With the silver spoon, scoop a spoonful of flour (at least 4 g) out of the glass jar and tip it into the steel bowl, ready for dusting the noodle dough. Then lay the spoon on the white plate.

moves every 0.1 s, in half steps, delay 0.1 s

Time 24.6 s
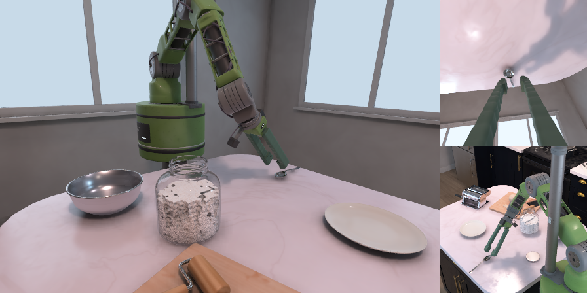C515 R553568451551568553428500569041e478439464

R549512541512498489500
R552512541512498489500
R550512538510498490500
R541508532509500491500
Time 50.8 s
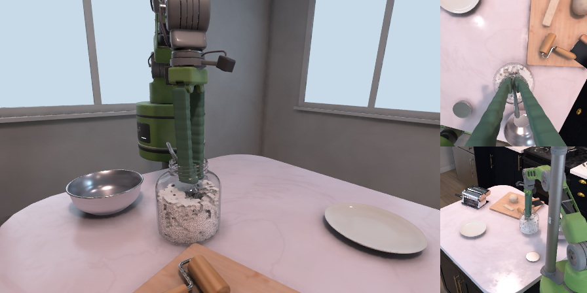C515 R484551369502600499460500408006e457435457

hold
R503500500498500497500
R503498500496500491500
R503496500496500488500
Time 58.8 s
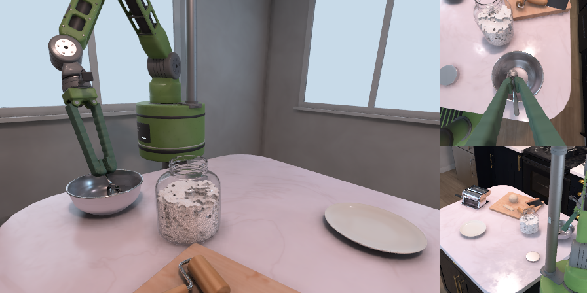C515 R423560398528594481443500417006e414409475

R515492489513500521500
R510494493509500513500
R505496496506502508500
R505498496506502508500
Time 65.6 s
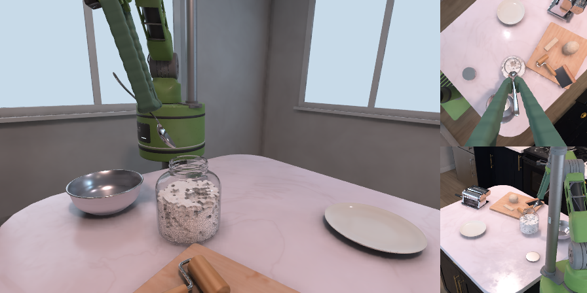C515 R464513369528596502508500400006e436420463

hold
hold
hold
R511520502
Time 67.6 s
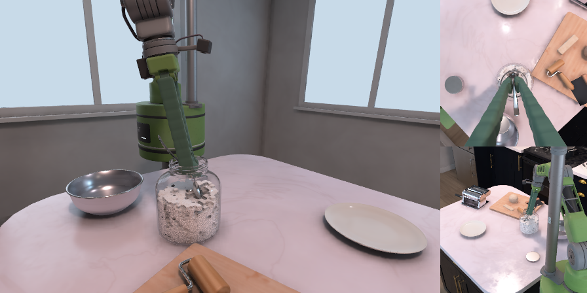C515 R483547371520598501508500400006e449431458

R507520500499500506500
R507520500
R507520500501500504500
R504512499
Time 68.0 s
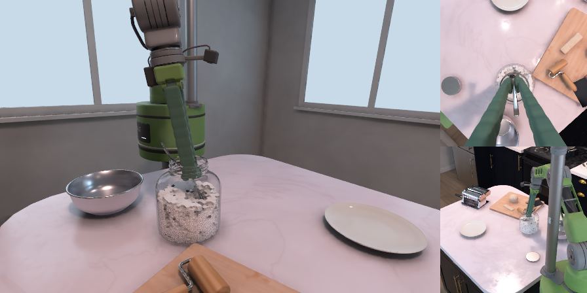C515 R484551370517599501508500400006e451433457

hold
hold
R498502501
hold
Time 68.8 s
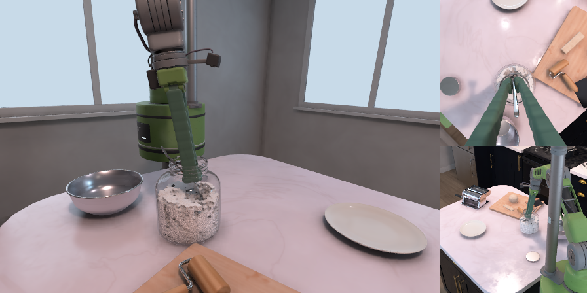C515 R485551371518598501508500400006e450433457

R500496500501500484500
R503496500501500484500
R502494499501500484500
R500492500502500486500
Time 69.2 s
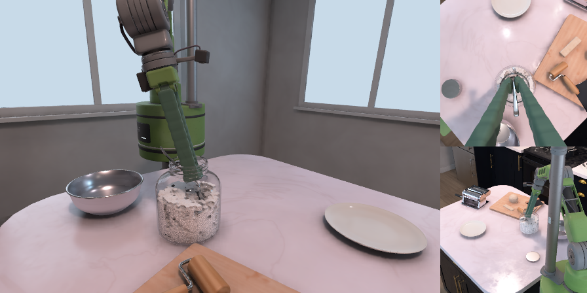C515 R485550371529596502508500400006e446432456

R498490501502500486500
R497488500501500487500
R497488500499500486500
R497488500501500484500
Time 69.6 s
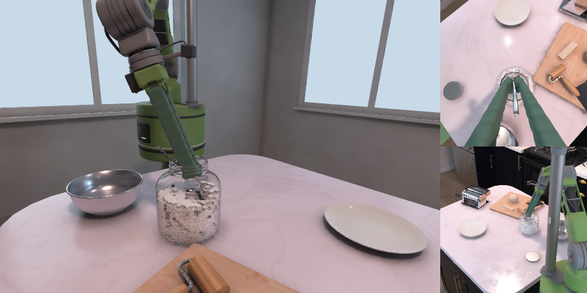C515 R484548371538592503508500400006e442432456

R497488500502500486500
R497490500502500486500
R497490500502500486500
R494488499502500486500
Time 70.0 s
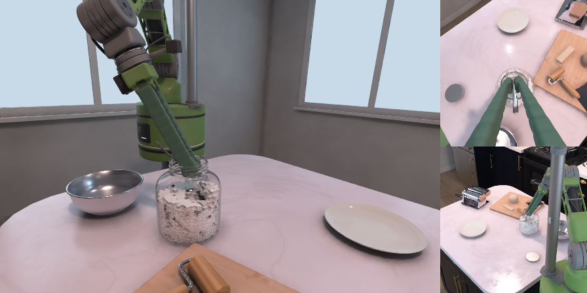C515 R484546371547588504508500400006e438433455

R494488499501500487500
R493488500501500487500
R493488500501500487500
R492488499501500487500
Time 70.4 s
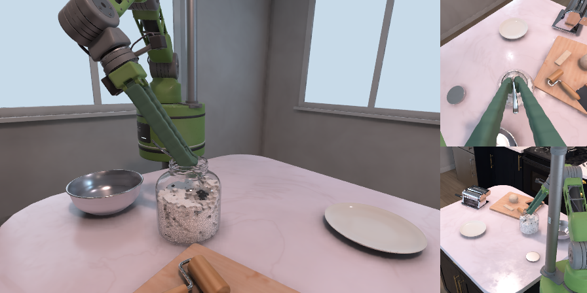C515 R482543371555583504508500400006e434433455

R492488499500500490500
R490486500501500494500
R487486499
R484486499
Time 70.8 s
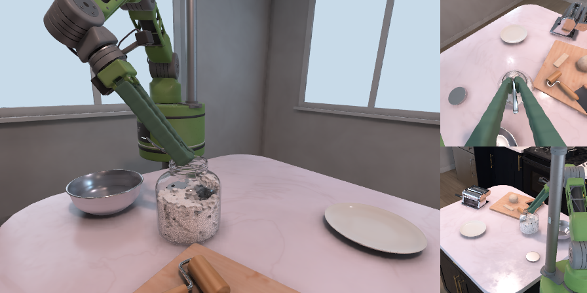C515 R480540370559580504507500400006e431433454

R484488499
R482488499
R479492498500500497500
R476494498501498492500
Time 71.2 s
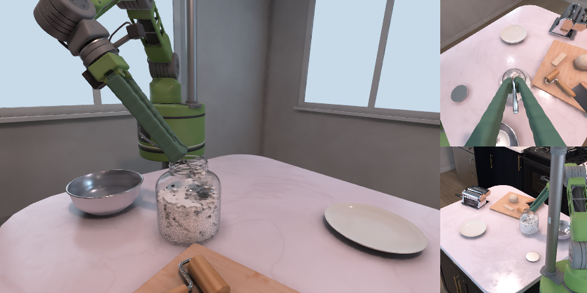C515 R475537370560580504508500400006e429433455

R474496499502498486500
R470496497503500483500
R469496498501500477500
R470498500502500472500
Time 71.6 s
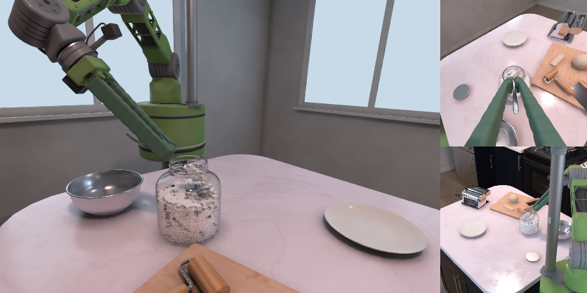C515 R470537370569572506508500400006e422438453

R473498497502500466500
R480496497503500463500
R484492499503500463500
R487486499503500463500
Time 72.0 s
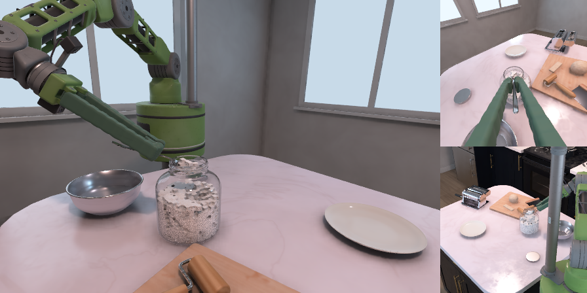C515 R465536369585552507508500400006e412451449

R490484500503502463500
R491484501503502463500
R479484508504504468500
R465486516503508473500
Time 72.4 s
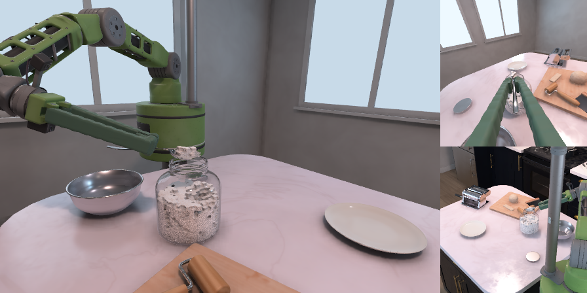C515 R461532370596527506506500400006e405464447

R447490526501512484500
R434494536500514497500
R429494539501516504500
R429494542500514507500
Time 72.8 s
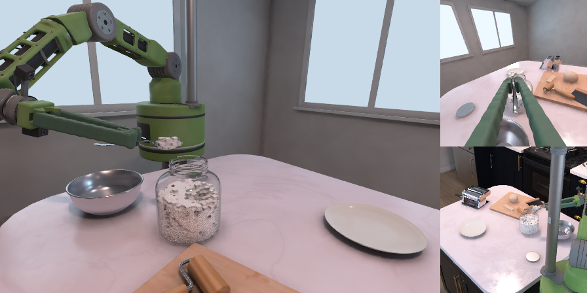C515 R447530378597523493492500400006e395453453

R431496541500514507500
R431496538502514506500
R431496538502514506500
R431496538502514506500
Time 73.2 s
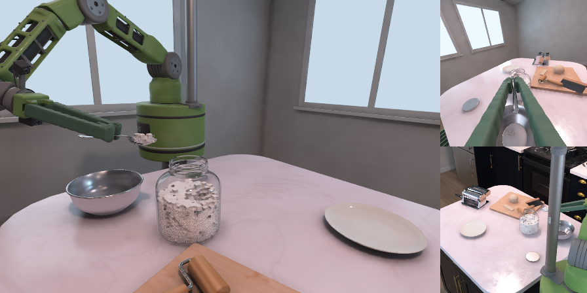C515 R433529385595526482481500402006e387441462

R432502535502514506500
R435508533502514506500
R442518530502512506500
R450528527502510506500
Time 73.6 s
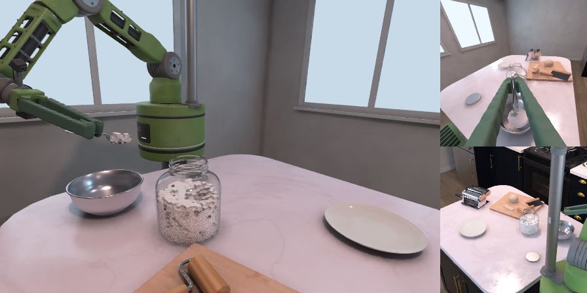C515 R418532393590531471469500405006e380434470

R461540521502506506500
R471546514504504505500
R480550510504502505500
R486552508502500506500
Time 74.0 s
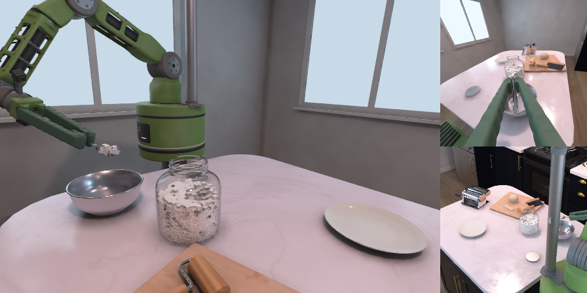C515 R412542396589535469467500406006e375438471

R488546504502500506500
R491538501
R497522502501502504500
hold
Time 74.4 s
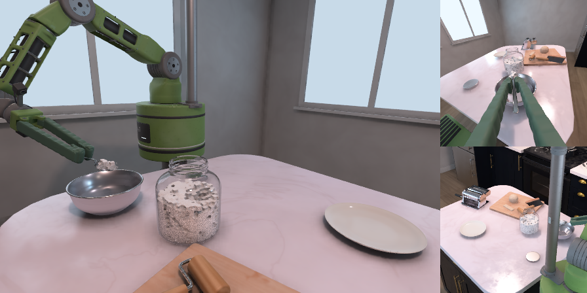C515 R411549397588537469467500406006e373442470

hold
hold
hold
hold
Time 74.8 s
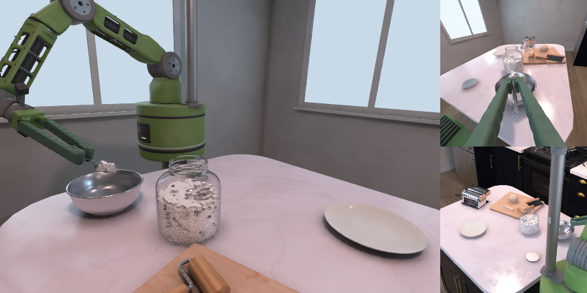C515 R411549397587538469466500406006e374441470

R503508498502500506500
R506520495506500515500
R509524496508500521500
R509526496507500522500
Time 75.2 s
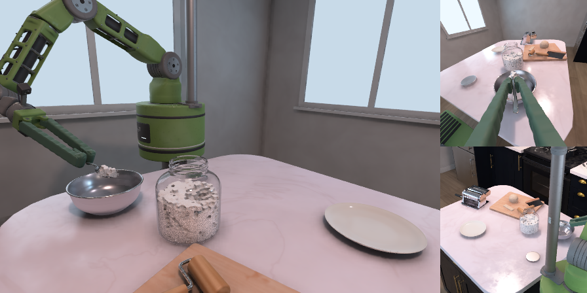C515 R412553396582549471466500406006e377438469

R509528496507498522500
R511528495508498524500
R512528493509500523500
R514528495508502521500
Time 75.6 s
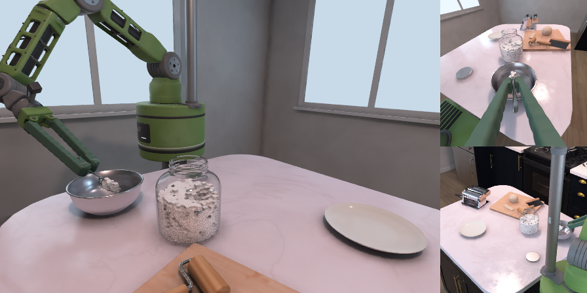C515 R415559395573563474467500406006e384432468

R511526495507500520500
R511518495506500518500
R514504495508500524500
R518492494510500530500
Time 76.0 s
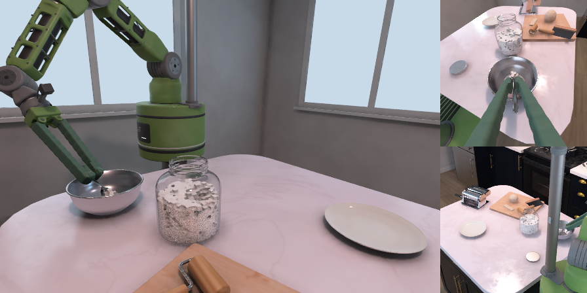C515 R417563394564573477467500406006e392427467

R521484495512500533500
R522486493512500533500
R521488492511500532500
R521490492511500529500
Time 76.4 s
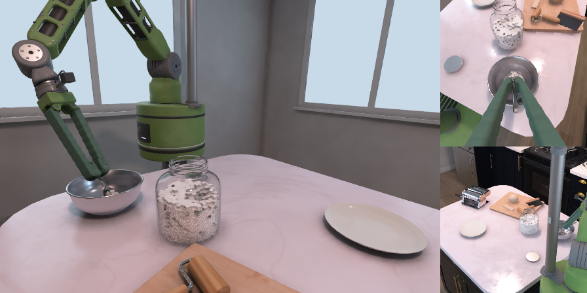C515 R422559392542590485467500406006e406417469

R517492493509500523500
R511494495505500516500
R508496497503500510500
R509496499503500508500
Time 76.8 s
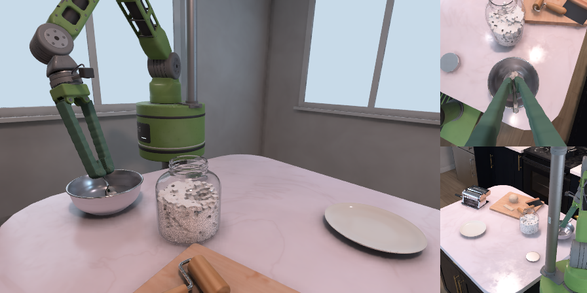C515 R425558391532594489467500406006e414414469

R508496497504500509500
R508496497503500510500
R509496499503500510500
R509496499504500512500
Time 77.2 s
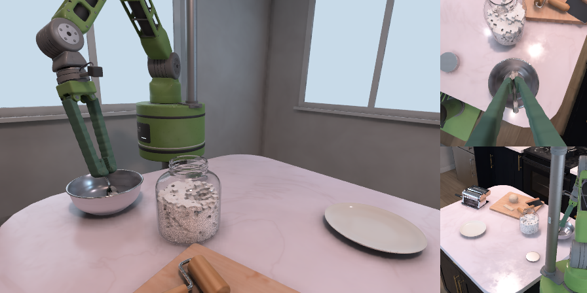C515 R426558391525596491467500406006e418414469

R509498496504500512500
R508498497504500509500
R508498497504500509500
R508496497503500510500
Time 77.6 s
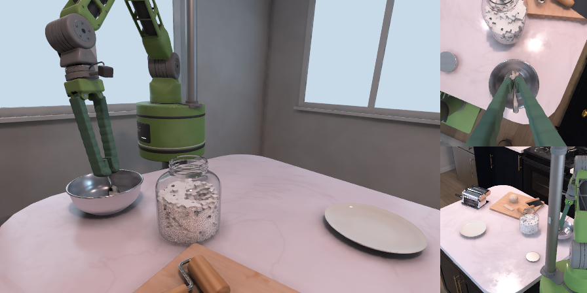C515 R428557390517598494467500406006e422414468

R509498499503500510500
R506498498503500510500
R506498498504500509500
R508498497504500509500
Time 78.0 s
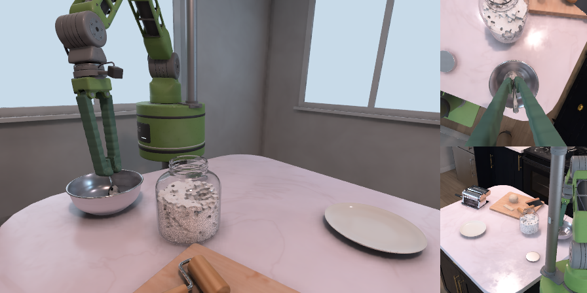C515 R430557389509600497467500406006e426414468

R508498497503500510500
R509498499503500510500
hold
hold
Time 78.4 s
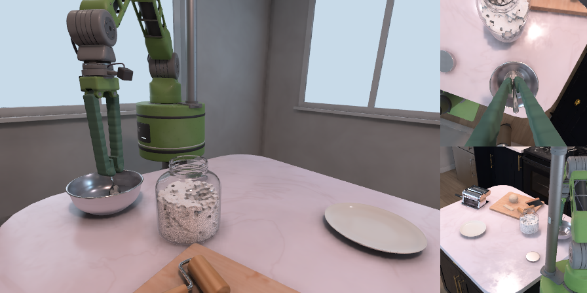C515 R431556389503600499467500406006e430415467

hold
R500500500
hold
hold
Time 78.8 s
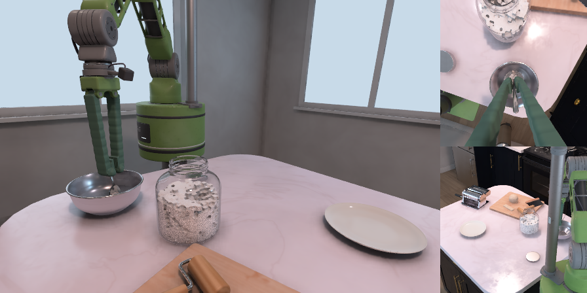C515 R431556389503600499467500406006e430415467

hold
hold
hold
hold
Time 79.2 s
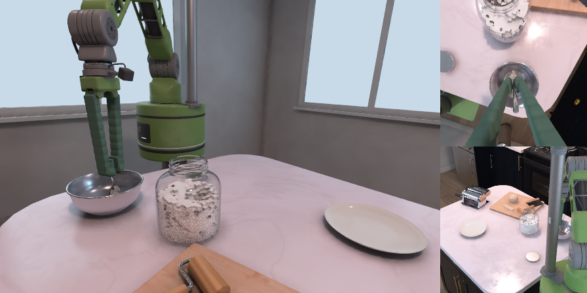C515 R431556389503600499467500406006e430415467

hold
R497498500
R496498501
R494498502
R495498504
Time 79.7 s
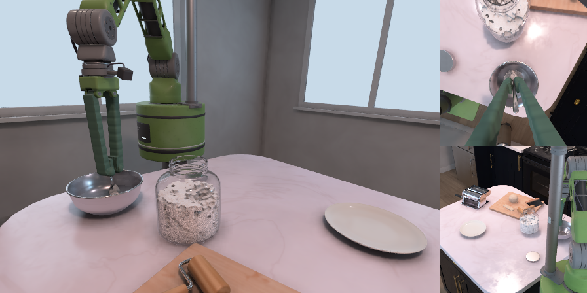C515 R430556389503600499467500406006e429415467

R496498501
R496498501
R494498502
R494498502
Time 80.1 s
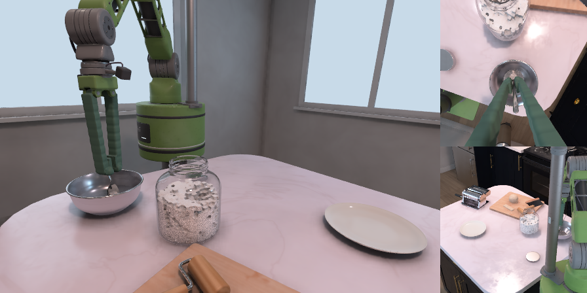C515 R429556390503600499467500406006e429414467

R494498502
R494496502
R494494502
R497494502
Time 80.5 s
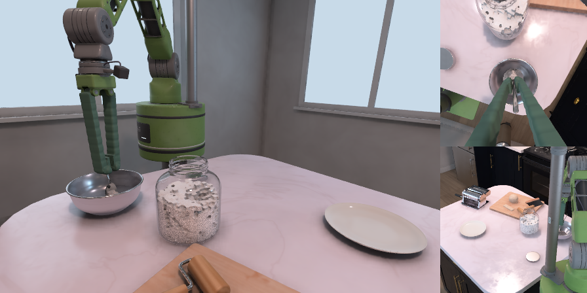C515 R428555390503600499467500406006e428414468

R497492502
R496490501
R496488501
R496488501
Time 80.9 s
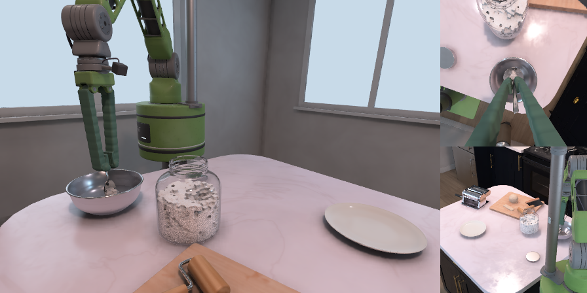C515 R427553390503600498467500406006e428413469

R497488502
R495486504
R491476504498500494500
R482460506497500485500
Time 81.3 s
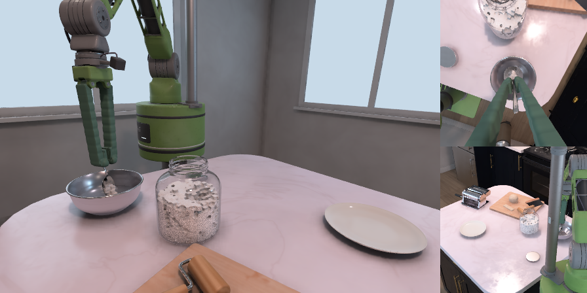C515 R426549391505600498467499406006e427410471

R471440508493500478500
R467430512492500471500
R471440511492500476500
R480458507495498484500
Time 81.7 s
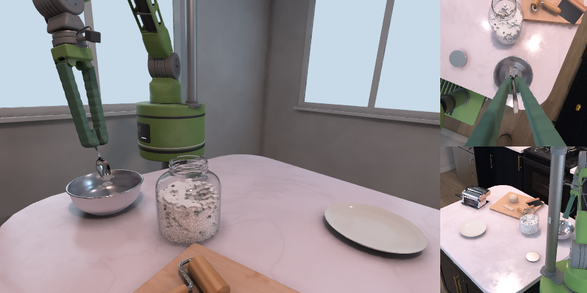C515 R420536393522597491466499406006e418403479

R491480501499498491500
R497494500
hold
hold
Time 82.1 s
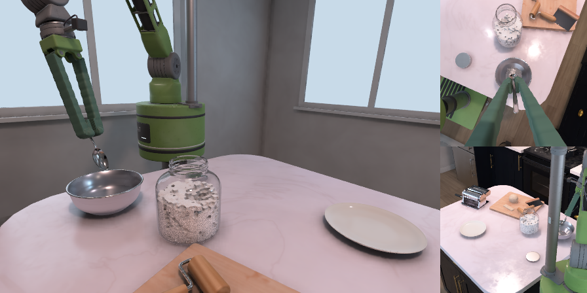C515 R418533393526596491467500406006e416403481

hold
hold
hold
R516492488499502498500
